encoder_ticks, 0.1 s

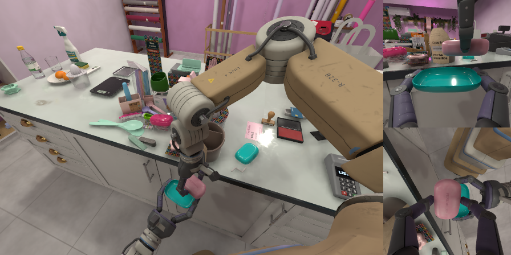R joints 103 14 -113 112 -68 7 75, 314 -147 80, -5 -2 -100, -36 93 0, 49, tips 0 -33 146, 0 33 146. L joints 11 6 -71 67 16 28 110, 334 -115 21, 53 -84 11, -85 -53 2, 101, tips 0 59 146, 0 -58 147. Torso joints 598. Camera 91 -35 572, 65 -31 -69, -43 -90 0
3215,2207,759,3324,1275,2124,2904,49,0,-33,146,0,33,146,2177,2117,1238,2813,2229,2363,3295,101,0,59,146,0,-58,147,598

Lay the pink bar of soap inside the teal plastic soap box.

3212,2137,764,3245,1276,2150,2823,34,0,-18,143,0,12,141,2177,2117,1238,2814,2229,2362,3295,86,0,25,145,0,-4,138,598
